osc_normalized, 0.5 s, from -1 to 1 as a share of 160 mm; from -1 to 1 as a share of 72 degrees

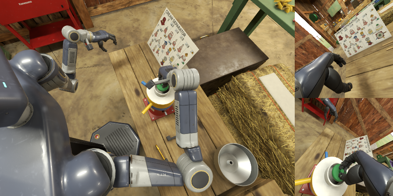R 476 -53 309, -1 0 -100, 42 91 0, 7, tips 15 34 125, 24 55 126, 7 56 125, -10 42 58, -21 40 53. L 422 398 217, 26 0 -96, -96 0 -26, 60, tips 15 -9 124, 23 -84 126, 7 -84 125, -10 -40 66, -21 -39 59. Base. Camera 229 -263 864, 23 32 -92, 80 -60 -1

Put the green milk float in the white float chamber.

[-0.007, 0.000, -0.180, 0.004, 0.013, -0.007, 1.00, 0.000, 0.000, 0.000, 0.000, 0.000, 0.000, 0.000, 0.000, 0.000, 0.000, 0.000, 0.000, 0.000, 0.000, 0.000, 0.000, 0.000, 0.000, 0.000, 0.000, 0.000, -0.26, 0.000, 0.000, 0.000, 0.000, 0.000, 0.000, 0.000, 0.000, 0.000, 0.000, 0.000, 0.000, 0.000, 0.000, 0.000, 0.000, 0.000, 0.000]
